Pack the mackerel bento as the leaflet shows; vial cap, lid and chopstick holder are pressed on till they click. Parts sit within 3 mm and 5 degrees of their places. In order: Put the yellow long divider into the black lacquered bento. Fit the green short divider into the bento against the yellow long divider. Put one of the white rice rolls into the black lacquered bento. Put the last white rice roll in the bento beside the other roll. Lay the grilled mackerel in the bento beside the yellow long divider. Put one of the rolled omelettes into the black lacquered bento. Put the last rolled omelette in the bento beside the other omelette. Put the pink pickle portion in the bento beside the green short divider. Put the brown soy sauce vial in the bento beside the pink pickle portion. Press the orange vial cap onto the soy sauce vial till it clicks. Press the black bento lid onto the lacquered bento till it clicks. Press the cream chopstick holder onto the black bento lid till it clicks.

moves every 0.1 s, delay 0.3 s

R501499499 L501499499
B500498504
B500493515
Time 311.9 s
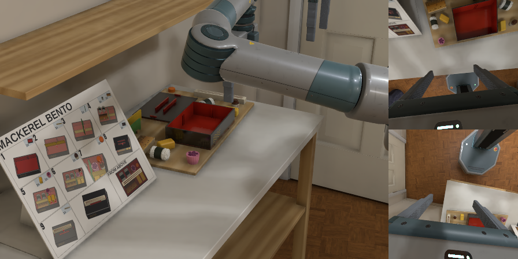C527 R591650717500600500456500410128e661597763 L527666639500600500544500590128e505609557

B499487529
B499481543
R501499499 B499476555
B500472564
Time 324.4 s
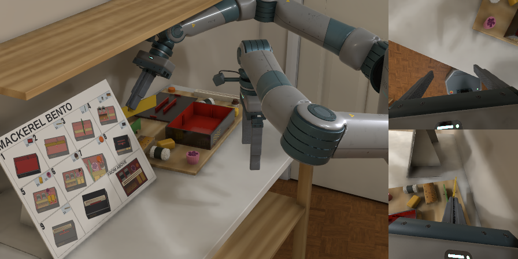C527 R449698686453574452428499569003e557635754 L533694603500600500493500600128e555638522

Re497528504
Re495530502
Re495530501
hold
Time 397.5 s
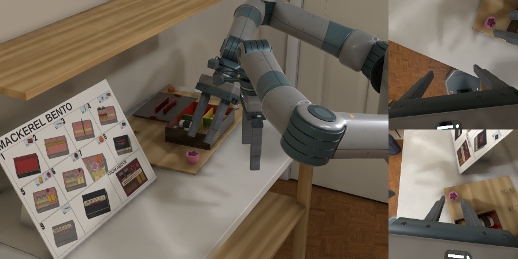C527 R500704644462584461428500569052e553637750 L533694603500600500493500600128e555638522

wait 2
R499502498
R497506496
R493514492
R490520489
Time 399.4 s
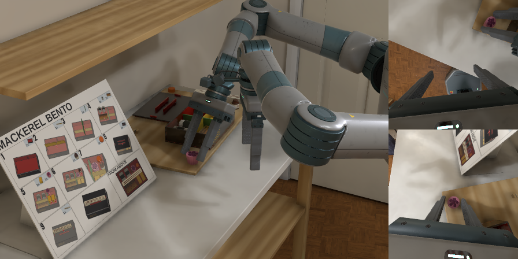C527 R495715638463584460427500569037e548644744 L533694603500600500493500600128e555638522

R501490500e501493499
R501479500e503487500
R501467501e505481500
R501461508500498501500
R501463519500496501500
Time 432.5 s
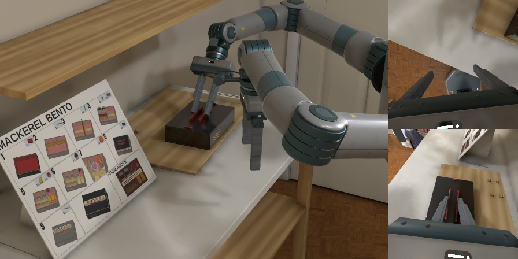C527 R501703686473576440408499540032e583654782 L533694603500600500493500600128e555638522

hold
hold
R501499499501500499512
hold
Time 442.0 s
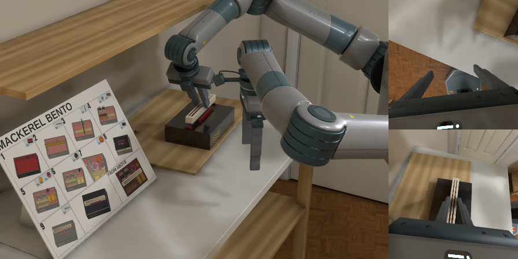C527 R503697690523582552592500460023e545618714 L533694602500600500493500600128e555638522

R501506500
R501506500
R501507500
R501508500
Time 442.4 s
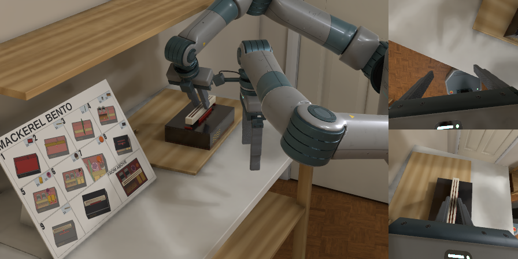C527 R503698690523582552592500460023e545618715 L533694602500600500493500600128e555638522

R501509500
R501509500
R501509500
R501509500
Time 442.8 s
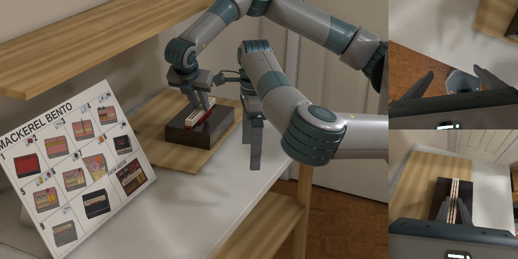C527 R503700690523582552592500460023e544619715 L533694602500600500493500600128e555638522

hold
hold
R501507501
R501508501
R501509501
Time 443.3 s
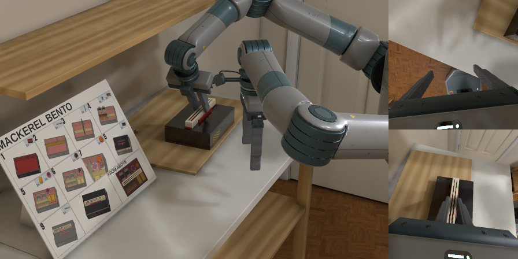C527 R503701690523582552592500460023e544620714 L533694602500600500493500600128e555638522

R501510501
R501511501
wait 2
R501510501
R501508501
R501505501
R501502501
R501500500
R501499500
R501498500
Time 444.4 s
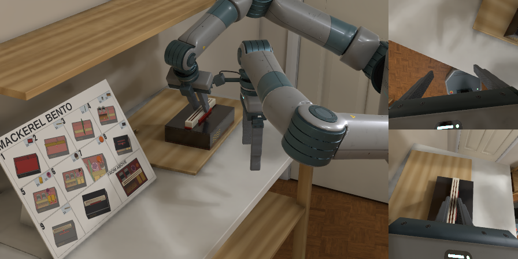C527 R503701690523582552592500460023e544620714 L533694602500600500493500600128e555638522

hold
hold
hold
hold
R501497499
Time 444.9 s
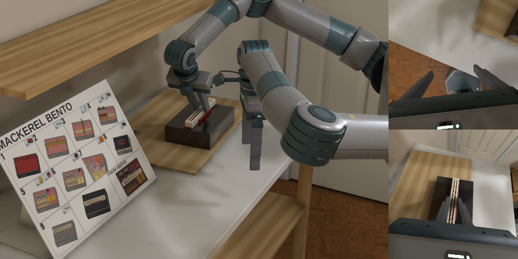C527 R503701690523582552592500460023e544620714 L533694602500600500493500600128e555638522

R501496499
hold
R501495499
R501495500
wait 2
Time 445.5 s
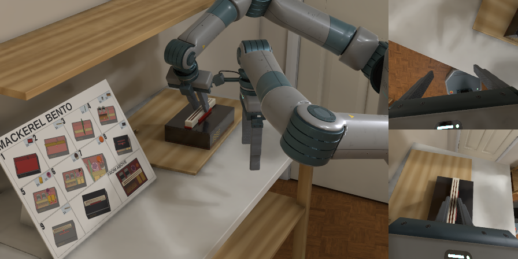C527 R503700690523583551592499460023e544619715 L533694603500600500493500600128e555638522

hold
L500500507500501502460
R501499499 L498501517500503506460
R501500499 L494502535500506511461
R501501500 L490503551500509516500
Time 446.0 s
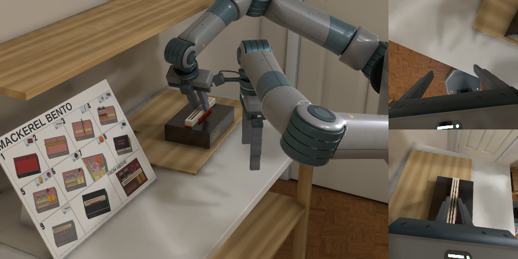C527 R503700690523583551592499460023e544619715 L533694603500600500493500600128e555638522

R501501500 L488503564500512519500
L487503571501513521500e481493557
L487502574502513522500e484492558
L486502575503513523500
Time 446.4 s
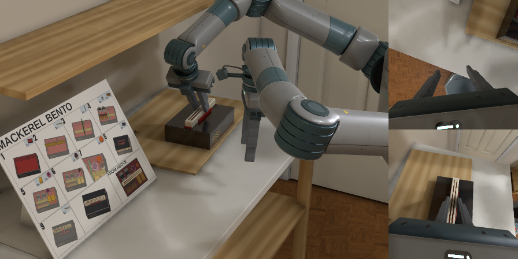C527 R503700690523583552592500460023e544619715 L531695611491600500498500600084e552637529

L486502576504514523500
L487501576505514523500
L487501577506514523500
L487500576507513522500
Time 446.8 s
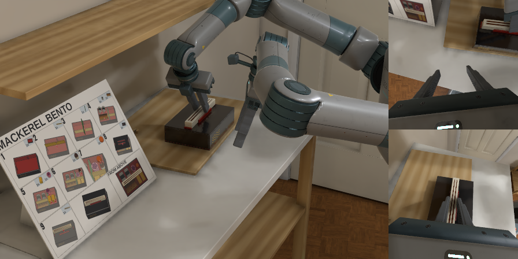C527 R503701690523582552592500460023e544620714 L526696634468595504513500599084e546634547

L487501574507513521500
L487501569507512520500
L486505557506510516500
L485508542505507511500
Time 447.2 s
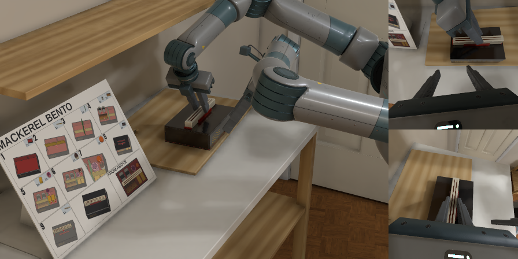C527 R503701690523582552592500460023e544620714 L522697659448584515527500596084e543635566

L484511526
L485512515502502503500
L489512507
L493511503
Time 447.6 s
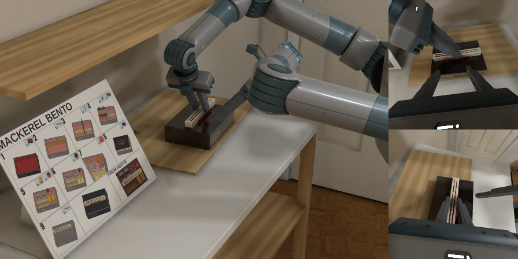C527 R503701690523582552592500460023e544620714 L517699678436572526538501593084e543638579

L497509501
L499508500
L500507499
L501508499500500500500
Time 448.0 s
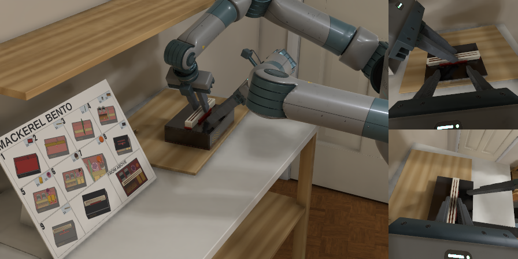C527 R503701690523582552592500460023e544620714 L513703682435570528539500592084e542642581

hold
L501508499
hold
hold
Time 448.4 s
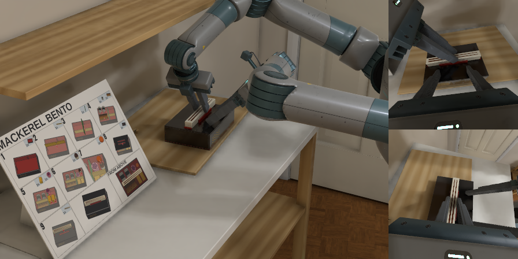C527 R503701690523582552592500460023e544620714 L512704683434569529540500592084e542643581

hold
R501500499
R500500498
R500500497
R500500496
hold
R500500496
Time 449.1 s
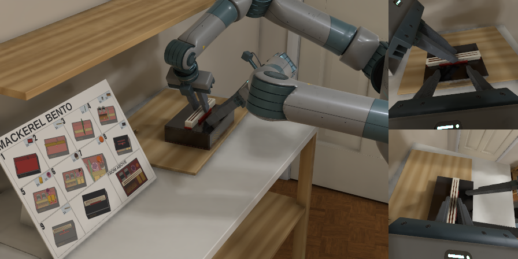C527 R503701690523582552592500460023e544620714 L512704683433568529540500592084e542643581

hold
R500501496
R500502497
R500504497
R500505498
R500507498
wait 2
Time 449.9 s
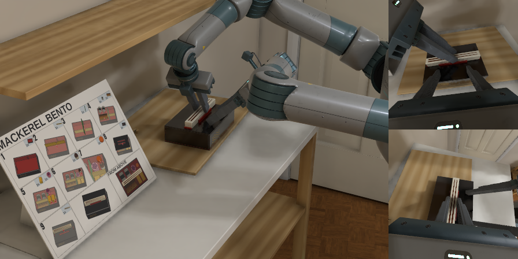C527 R503701690522582552592500460023e543620714 L513704683433568529540500592084e542643581

R501506499
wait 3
R501505499
R501504499
R501502500
R501501500
R501500500
R501499501
hold
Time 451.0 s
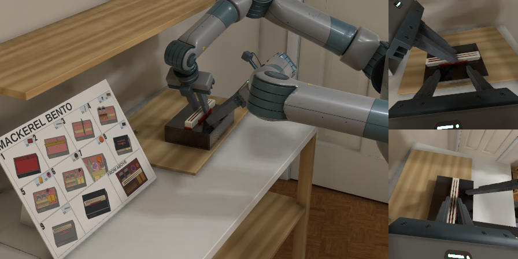C527 R503701690522583552592500460023e543620714 L512704683433568529540500592084e542643581

R501499500500499500513
hold
R501499500
hold
hold
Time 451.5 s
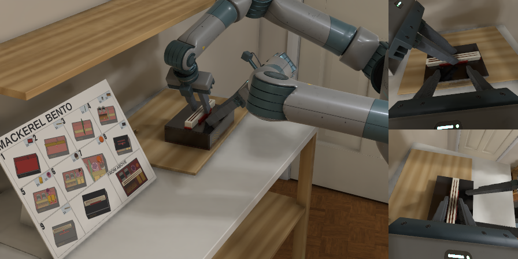C527 R503701690522582552592500461036e544620714 L512704682433568529540500592084e542643581

R501496500 L501505499
R501492500 L502502498
R503483501 L505495495
R507476502 L509488491
R514468505 L515480482
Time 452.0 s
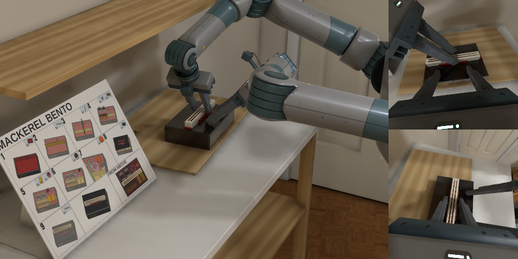C527 R503701690522583552592500461036e544620714 L512704683433569529540500592084e542643581

R521462508500500500524 L522475474
R525459510e521467510 L527475467
R527459511e524464509 L529476464
R527461511e524467509 L529478463
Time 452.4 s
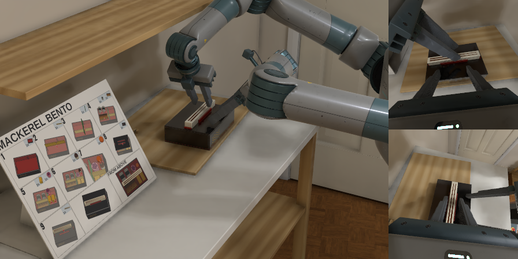C527 R504695691522583552592500461036e546616716 L514701680434570528540500592084e542641579

R526464510 L528480465
R521471509 L523483471
R516478507 L517488479
R510487504 L510492487
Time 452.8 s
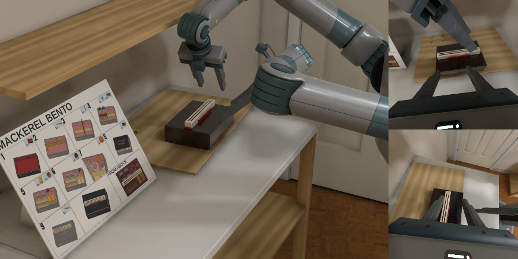C527 R511683694522583552592500461060e554605720 L522694671434570529540500592084e543634570

hold
R503497500
hold
hold
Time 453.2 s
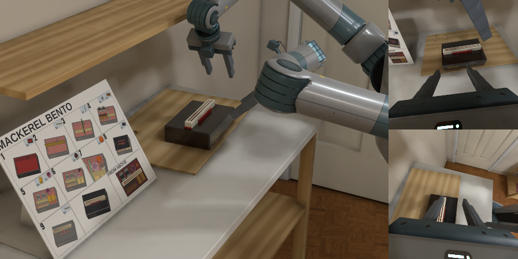C527 R518674697522583552592500461060e559600724 L529689662434570529540500592084e545630564

hold
hold
R501499498 L502499498
hold
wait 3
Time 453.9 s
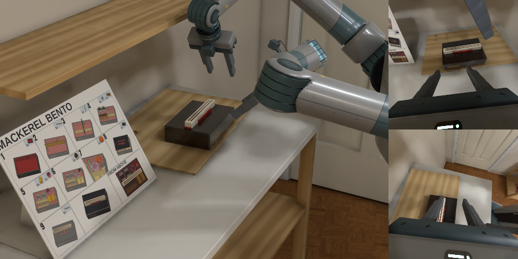C527 R518673697522583552592500461060e559600724 L529689662434570528539500592084e545630564

hold
hold
hold
hold
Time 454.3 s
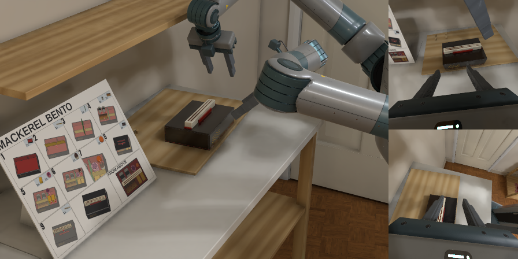C527 R518673697522583552592500461060e559600724 L529689661434570528539500592084e545630564

hold
hold
hold
hold
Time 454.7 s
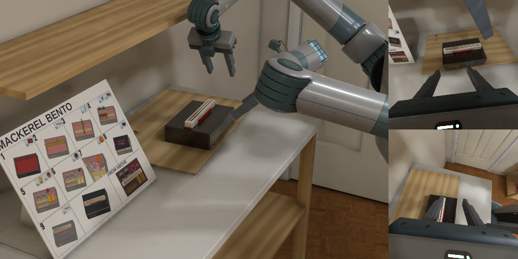C527 R518673697522583552592500461060e559600724 L529689661434570528539500592084e545630564

done
